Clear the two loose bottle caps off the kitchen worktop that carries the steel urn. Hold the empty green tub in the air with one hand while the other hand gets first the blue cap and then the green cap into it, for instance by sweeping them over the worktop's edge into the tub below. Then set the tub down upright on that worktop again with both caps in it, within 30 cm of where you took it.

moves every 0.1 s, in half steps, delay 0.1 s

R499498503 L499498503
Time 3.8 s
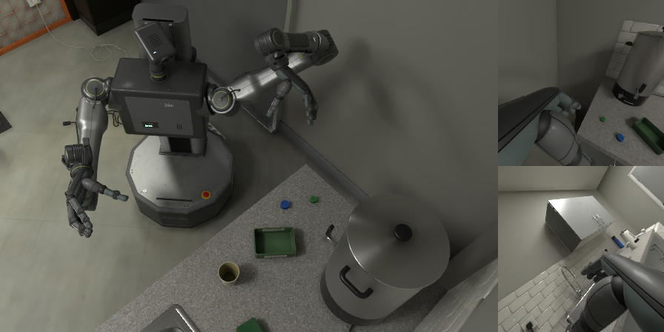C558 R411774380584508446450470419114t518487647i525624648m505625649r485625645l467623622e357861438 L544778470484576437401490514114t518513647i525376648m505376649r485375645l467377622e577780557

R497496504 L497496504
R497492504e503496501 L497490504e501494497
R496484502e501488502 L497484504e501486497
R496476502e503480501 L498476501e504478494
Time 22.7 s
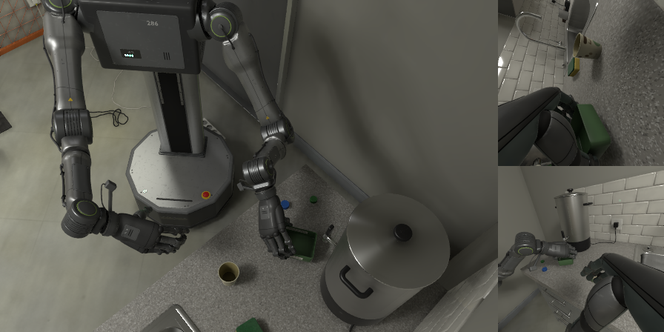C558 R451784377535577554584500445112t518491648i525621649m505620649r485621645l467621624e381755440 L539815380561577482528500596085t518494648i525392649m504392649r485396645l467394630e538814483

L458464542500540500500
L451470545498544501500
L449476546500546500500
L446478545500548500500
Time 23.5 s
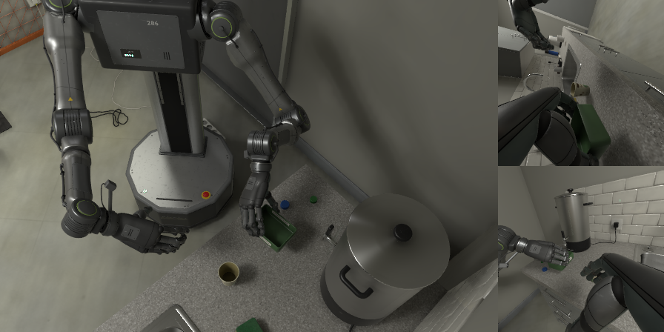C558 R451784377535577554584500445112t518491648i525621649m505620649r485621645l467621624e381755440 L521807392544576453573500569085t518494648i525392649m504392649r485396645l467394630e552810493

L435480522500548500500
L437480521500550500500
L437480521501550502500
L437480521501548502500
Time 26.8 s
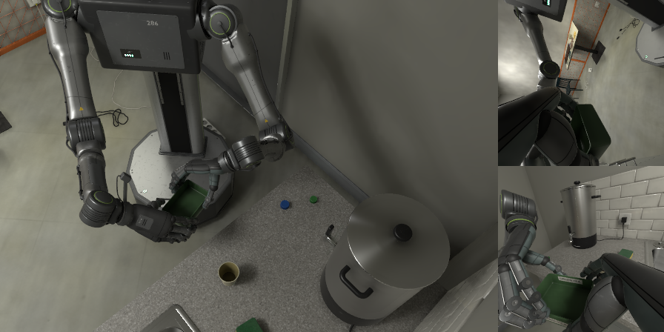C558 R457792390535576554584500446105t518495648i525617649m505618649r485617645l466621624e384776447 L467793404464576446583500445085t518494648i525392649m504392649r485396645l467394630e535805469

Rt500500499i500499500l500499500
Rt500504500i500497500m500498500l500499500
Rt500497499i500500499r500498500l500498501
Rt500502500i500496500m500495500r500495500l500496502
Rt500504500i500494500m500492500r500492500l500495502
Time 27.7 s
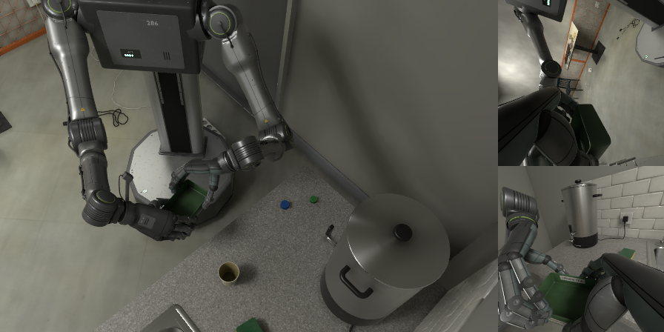C558 R458793390535576555584500446088t518503648i525609649m505609649r485608645l467607629e384776448 L467793404464576446583500445085t518494648i525392649m504391649r485396645l467394630e535805469

Rt500510501i500494501m500496500r500499500
Rt500517501i500490501m500494500r500498500
Rt500519500r500497500l500499500
Ri500491500
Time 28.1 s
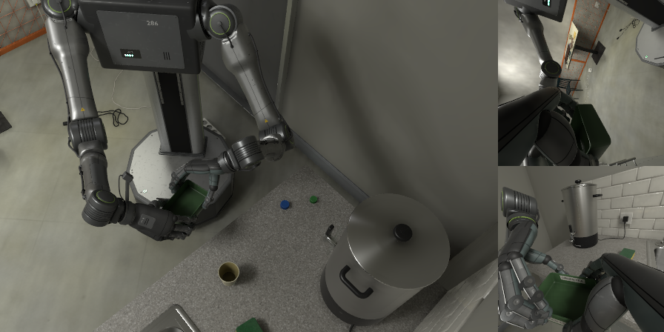C558 R458793390535576555584500446085t518505649i525608650m505608649r485608644l468606630e384776448 L467793404464576446583500445085t518494648i525392649m505391649r485396645l467394630e535805469

Rm500494500
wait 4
R496496506
R494496507
hold
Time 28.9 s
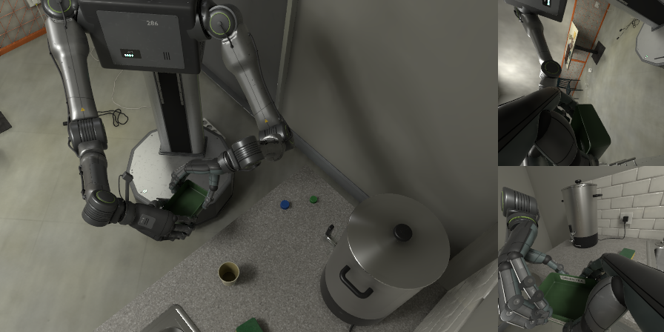C558 R458793390535576555584500446085t518505648i525608649m505608649r485608644l467605630e384777448 L467793404464576446583500445085t518494648i525392649m505391649r485396645l467394630e535805469

R496496506 Lt502482500i499511501m501508499
hold
hold
Lt501485499i499510500
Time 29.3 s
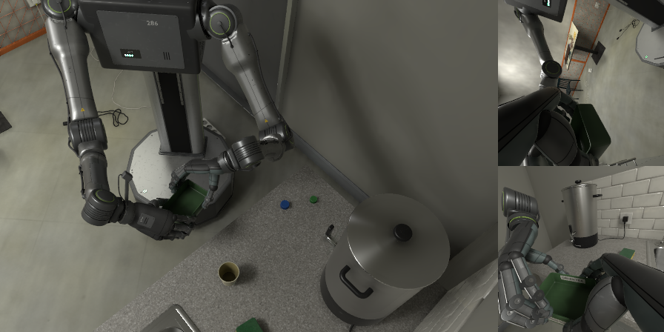C558 R458793391535576555584500446085t518505648i525608649m505608649r485608644l467605630e384777448 L467793404464576446583500445085t518494649i525391649m505391649r485396645l467394630e535805469

L502498504t500493500i500505500m500504500
Lt500501500i500499500m500500501
Lm500499500r500499500l500499500
L499498503t500501500
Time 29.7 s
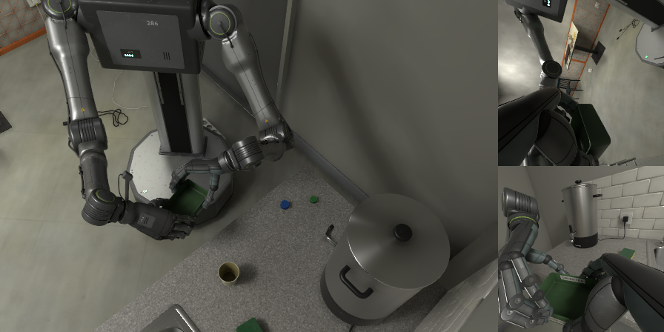C558 R458793391535576555584500446085t518505648i525608649m505608649r485608644l467605630e384777448 L468793404464576446583500445088t518495648i525389649m505389650r485396645l467394630e535805469

L500496504t500501500i500500501m500500499r500498500l500498500
L508486516t500502500i500499500m500499500r500497500l500498499
L518474534t500507500i500495500m500495500r500493500l500495498
L532458554t500510500i500492500m500490500r500488500l500492497
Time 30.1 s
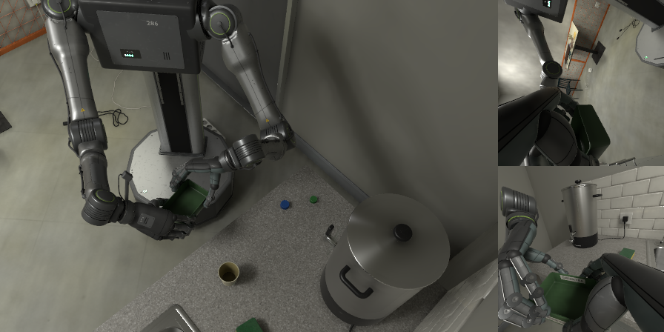C558 R457793391535576555584500446085t519505648i525608649m505608649r485608644l467605630e384777448 L469791406464576446584500445094t518498648i525387649m505387649r485392645l468393630e538804470

L540446567t500510500i500492500r500487500l500492497
L541448565t500506500m500496500l499491496
L533458555t500503500i500500499l499493497
L518474534i500501500
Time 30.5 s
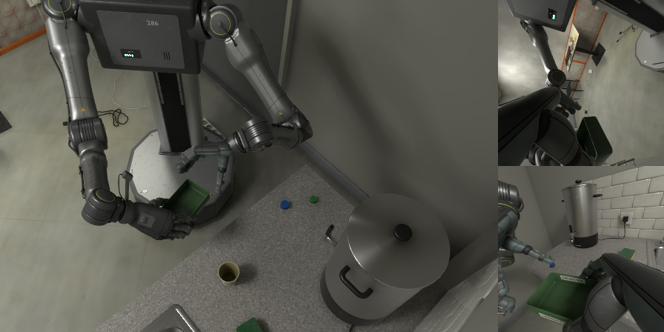C558 R458793391535576555584500446085t519505648i525608649m505608649r485608644l467605630e384777448 L476783416464576445584500445112t518509648i525379649m505379649r485379645l467382625e552796475

L506486517
hold
hold
hold
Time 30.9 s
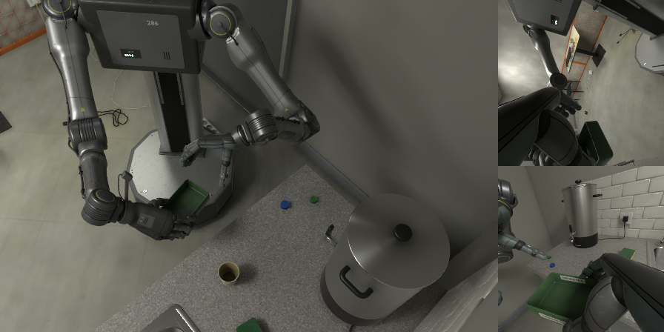C558 R457793391535576555584500446085t519505648i525608649m505608649r485608644l467605630e384777448 L477782418464576446583500445112t518509648i525379649m505379649r485379645l467381625e555794476

hold
Rt498517499i500490500 Lm500502500
Lt500501500i498499500m500517499r500509501l500501500
Lt500502499i495498499m500546483r500542493l502523506
Rt500518500 Lt500503499i494497499m501560457r502566466l506558494
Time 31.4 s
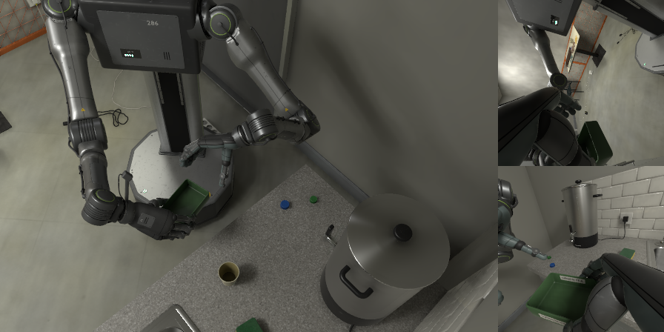C558 R458793391535576555584500446085t517504648i525607649m505607649r485607644l467605630e384777448 L477782418464576446583500445107t518510648i524378649m505392648r485387645l468384626e555794476

Lm502545444r503556439l508568462
Li498497499m502519461l505541443
Ll502511460
Lm501501496l499497485
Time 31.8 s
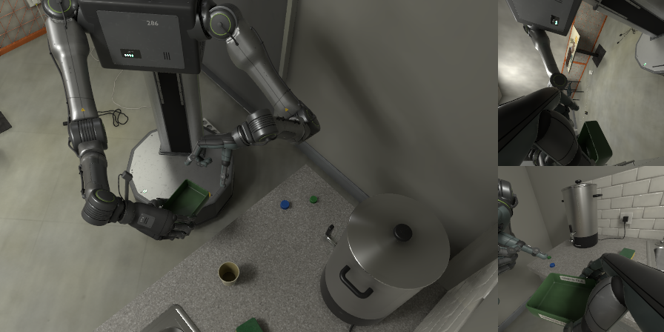C558 R458793391535576555584500446085t517504648i525607649m505607649r485607644l467605630e384777448 L477782418464576446583500445083t518512647i518376648m507448591r488453586l475456581e555794476

Lr500500497l501500497
Rt502519500i499492500m500495499 L505502502500496500500t500493501i500503501m500500499r500499495l501499496
L517508503500490500500t500489501i499506501
L532518503500482500500t500487501i500509501
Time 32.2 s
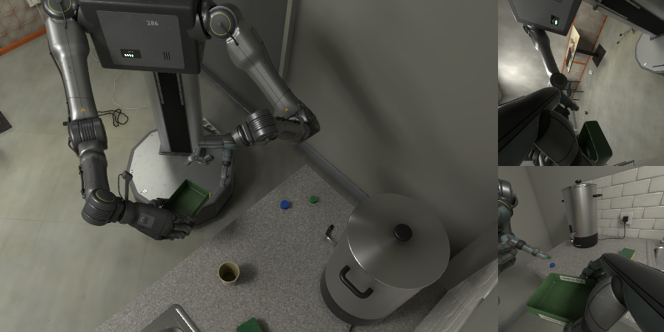C558 R457793391535576555584500446085t518504648i524607649m505607649r485607644l467605630e384777448 L477782418465576445584500446077t518508648i518379649m508448588r488453580l475454572e556794477

L548528504500472500500t500489500i500510500
L560536505500464500500t500490500i500509500
L569542505500460500500t500490500i500509500
L572544504500458500500t500489500i500510500
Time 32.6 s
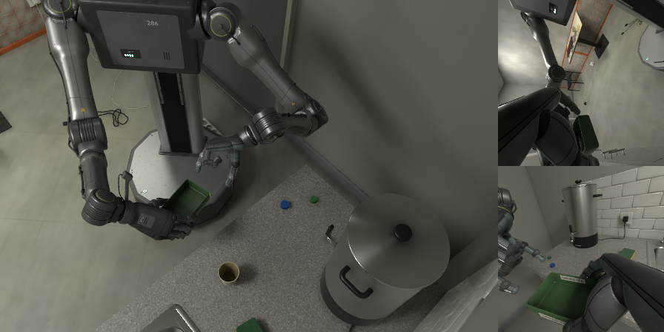C558 R458793391535576555584500446085t518505648i524607649m504608649r485607644l467605630e384777448 L487787418474576441592501461055t518493648i518392649m508448588r488452579l475453571e567792490

L574544503499456498500t500489500i500511500
Rt499518500i500491501r501496500 L574544503499456498500t500491500i500511500
L574544503497456499500t500498500i500510500
L574546503497456499500t500498500i500505500
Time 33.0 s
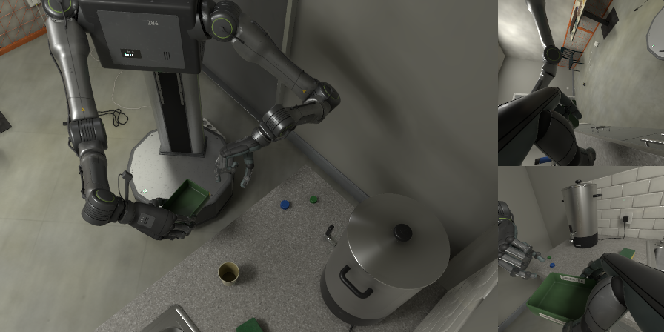C558 R457793391535576555584500446085t518505648i524607649m504608649r485607644l467605630e384777448 L500795418491577436599500486036t518481648i518406649m508448588r488452579l475453571e577788506

L574546503497456499500t500497500i500504500
L573546501498456501500
L573546501500456500500t500496499i500506499r500500499l500500499
L575546500499456498500t500499500i500501500l500501500
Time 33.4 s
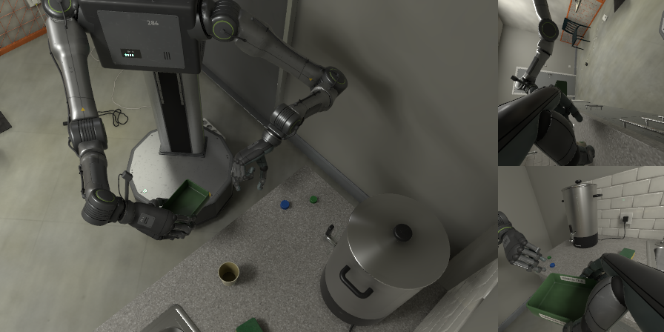C558 R458793391535576555584500446085t518504648i524607649m504607649r485607644l467605630e384777448 L514804418508576436599500512030t518478648i518411649m508448588r488452579l475453571e582784519

L575546500499456498500i500499500
L572546499499458498500
L569546501499460498500
L563548502499466498500
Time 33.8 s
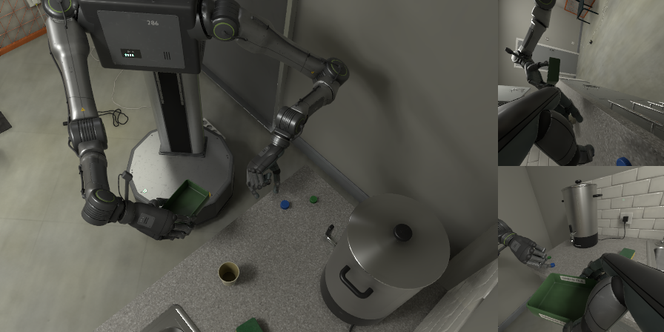C558 R458793391535576555584500446085t518504648i524607649m504607649r485607644l467605630e384777448 L528812418524576440593500537030t518477648i518411649m508448588r488452578l475454571e583785528

L557548504499474498500
L546542505499482498500
L536534505499488498500
L522522505
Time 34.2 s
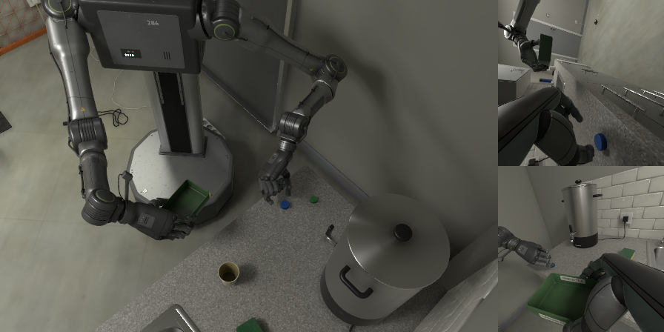C558 R458793391535576555584500446085t518504648i524607649m504607649r485607644l467605630e384777448 L538820418533576444586500550030t518477648i518411649m508448588r488452578l475454571e583787534

L511512504500496500500
hold
L499498503
hold
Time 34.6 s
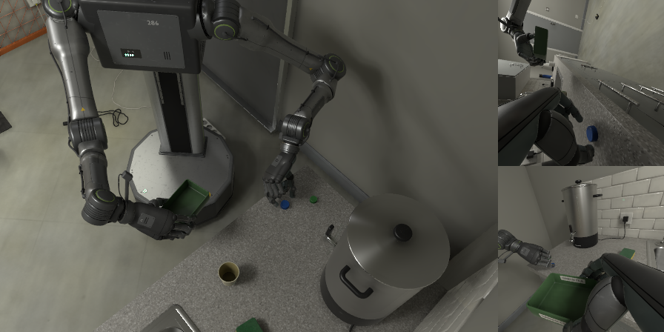C558 R457793391535576555584500446085t518504648i524607649m504607649r485607644l467605630e384777448 L541823419534576445585500552030t518477648i518411649m508448588r488452578l475454571e582788535

hold
L498498501
L501502497497500499500
L501504493
L503506492
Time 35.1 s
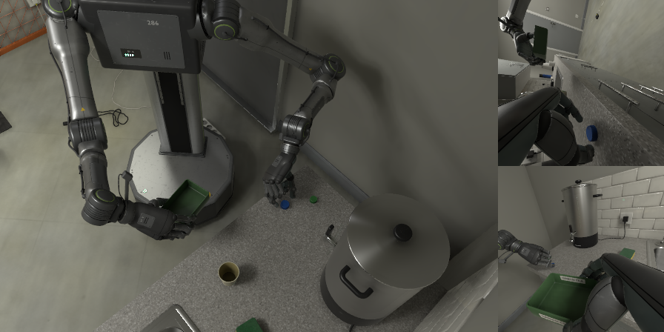C558 R457793391535576555584500446085t518504648i524607649m504607649r485607644l467605630e384777448 L541823418534576444585500552030t518477648i518411649m508448588r488452578l475454571e582789535

L502508495
L503510496
L501510497
L498510501
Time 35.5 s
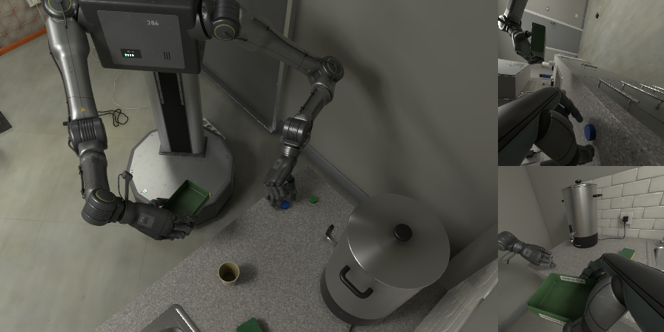C558 R457793391535576555584500446085t518504648i524607649m504607649r485607644l467605630e384777448 L542825417534576444585500552030t518477648i518411649m508448588r488452578l475454571e581791534

L496510502
L497512504
L499512503
L499512503t500498500i500502500
